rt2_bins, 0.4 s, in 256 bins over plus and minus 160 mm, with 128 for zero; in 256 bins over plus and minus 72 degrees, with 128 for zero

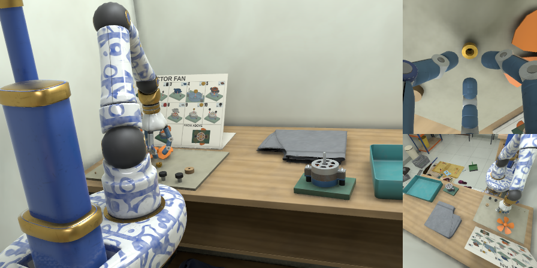R 426 198 66, 2 2 -100, 95 30 3, 30, tips 0 -23 146, 20 12 147, -19 11 147. Base. Camera -686 -712 595, 80 52 -32, 51 -85 -10

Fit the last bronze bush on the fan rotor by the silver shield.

0 128 130 121 125 130 129 202 128 128 128 128 128 128 128 128 128 128 128 128
